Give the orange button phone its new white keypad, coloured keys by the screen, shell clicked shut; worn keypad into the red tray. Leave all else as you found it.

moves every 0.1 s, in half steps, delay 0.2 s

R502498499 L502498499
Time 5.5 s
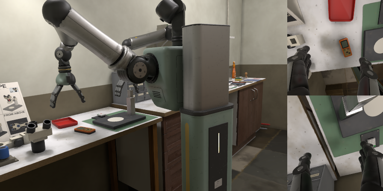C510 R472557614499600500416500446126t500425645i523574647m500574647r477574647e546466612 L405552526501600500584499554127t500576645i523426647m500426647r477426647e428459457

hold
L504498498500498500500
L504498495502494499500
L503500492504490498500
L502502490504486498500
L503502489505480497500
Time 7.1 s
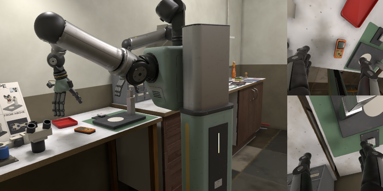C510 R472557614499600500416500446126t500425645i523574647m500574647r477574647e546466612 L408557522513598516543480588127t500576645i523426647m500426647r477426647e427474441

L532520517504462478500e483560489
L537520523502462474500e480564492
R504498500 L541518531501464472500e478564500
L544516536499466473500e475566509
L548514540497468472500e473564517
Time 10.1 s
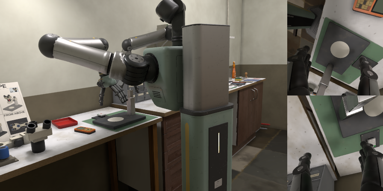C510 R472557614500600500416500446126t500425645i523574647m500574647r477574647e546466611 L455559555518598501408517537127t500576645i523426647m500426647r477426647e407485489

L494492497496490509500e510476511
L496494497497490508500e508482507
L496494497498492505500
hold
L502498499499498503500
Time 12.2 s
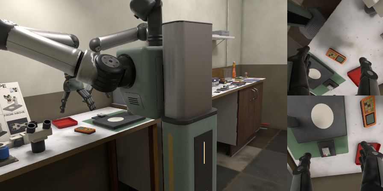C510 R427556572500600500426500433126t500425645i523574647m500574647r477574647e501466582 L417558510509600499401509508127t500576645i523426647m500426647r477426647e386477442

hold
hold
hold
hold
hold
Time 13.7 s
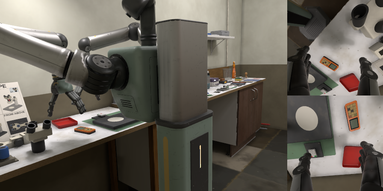C510 R418557562499600500429500430126t500425645i523574647m500574647r477574647e492466574 L411557499509600500400509504127t500576645i523424646m500426647r477424646e382477430

Li500490492r500490492
Li500489491r500489491
Li500492494r500492494
hold
R504498498500498500500t500503500i500497500m500497500r500497500 L506498503i500498498r500498498
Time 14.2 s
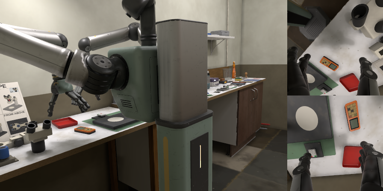C510 R418557562499600500429500430126t500425645i523574647m500574647r477574647e492466574 L411557499509600500400509504127t500576645i523403633m500426647r477403633e382477430

R503500496500492500500t500506500i500494500m500494500r500494500 L515500508503500501500e502492508
R502502495500482500500t500509500i500491500m500491500r500491500 L529504516504500500500e506484511
R503504492501472502500t500511500i500490500m500490500r500490500 L545506526509500500500e507482521
R503504489501462502500t500510500i500489500m500489500r500489500 L562508535512500501500e502488533
R503506485501454502500t500508500i500489500m500489500r500489500 L573512545513500500500e500492547
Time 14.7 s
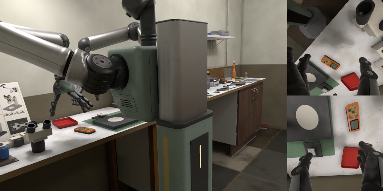C510 R418557561500600500434500425120t500430645i523568647m500568647r477568647e491466574 L414558501508600501400508504127t500576645i523398629m500426647r477398629e383475431

R502508483498448501500t500506499i500489499m500489499r500489499 L577518548515500499500
R502508483498446501500t500506499i500489499m500489499r500489499 L580524549517500498500
R502508486501448502500t500506500i500489500m500489500r500489500 L577528548517500498500
R501508484501448502500t500507499i500489500m500489500r500489500 L576534546517502498500
R502506483498448501500t500509499i500488500m500488500r500488500 L572534543515502499500
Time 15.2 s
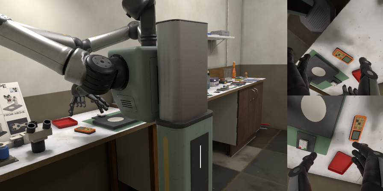C510 R418559557499600500471499404092t500442645i523551646m500551646r477551646e491464572 L432563513508599513400508505127t500576645i523398629m500426647r477398629e384473445

R502506483498448501500t500510500i500495500m500495500r500495500e498490488 L565532538512500498500
R502508483499448503500t500510500i500495500m500495500r500495500 L552526531511500499500
R502508483499448503500t500510500i500496500m500496500r500496500 L535518520508500498500
R502508483498448501500t500510500 L519510510506500499500
R500506482500448500500t500502500i500497500m500497500r500497500 L509502504
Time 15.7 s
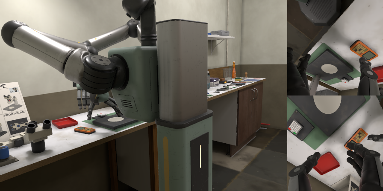C510 R418561554498600499515499401071t500451645i523539646m500539646r477539646e491462569 L448571523509597524401508506127t500576645i523398629m500426647r477398629e386475466

R501508484500448500500t500514498i500491499m500491499r500491499
R502508483498448501500t500502500i500499500m500499500r500499500 L502498499
R502508483498448501500t500505500i500498500m500498500r500498500e494492485
R502510486498448501500t500499501i500504501m500504501r500504501e492492481
R502510486498448501500
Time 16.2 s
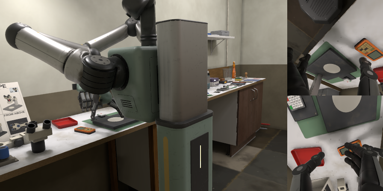C510 R418564548498600497564499423050t500464644i523532646m500532646r477532646e489461566 L452573525510596527401508507127t500576645i523398629m500426647r477398629e387476469

R502510486498448501500t500499500
R502510486498448501500i500501500m500501500r500501500
R502510486498448501500
R502510486498448501500
R502510486498448501500e490508494
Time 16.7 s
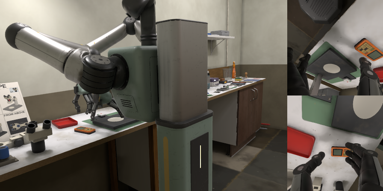C510 R417567544500600495593499463054t500463645i523535647m500535647r477535647e487459561 L452573525510596527401508507127t500576645i523398629m500426647r477398629e387476469

R502512486498448501500e488514499
R502512486498448501500e487516500
R502510486500448500500e486516498
R502510486500448500500e486516498
R502510486498448501500e485514497
